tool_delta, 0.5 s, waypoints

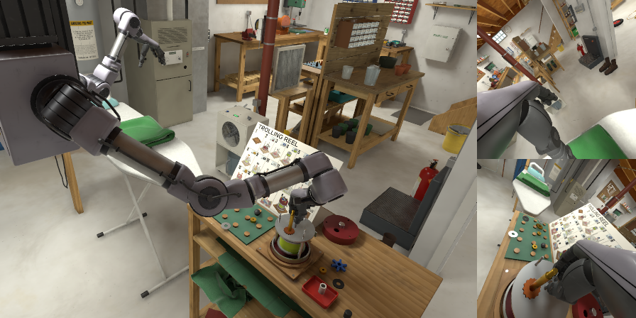R 232 655 765, -1 100 0, -24 0 97, 10, tips 15 34 124, 22 59 125, 5 60 125, -12 43 55, -28 40 50. L -378 390 1489, 0 100 0, -73 0 -68, 96, tips 15 12 123, 26 -105 124, 5 -106 125, -16 -106 122, -40 -102 103. Base. Camera 805, 4 51 86, 100 -7 0

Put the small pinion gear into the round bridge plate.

R501497510501499500490t501513496i499493498m500495497r500500500l500500500 Lt500500500 B500500500
